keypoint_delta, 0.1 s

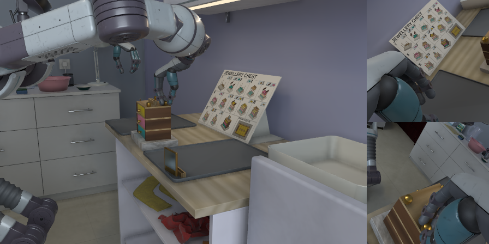R -62 205 1226, 0 100 4, -79 -2 62, 6, tips 21 46 152, 34 72 154, 9 72 153. L -272 118 1596, 5 100 0, -100 6 8, 28, tips 22 -34 153, 34 -83 155, 9 -82 154. Base. Camera 388, 0 23 97, 100 0 0

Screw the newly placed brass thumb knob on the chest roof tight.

R495499498495500501519500505t503517494i498490497m500492496 L499500501496500500505500499t500500500i500500500m500500500
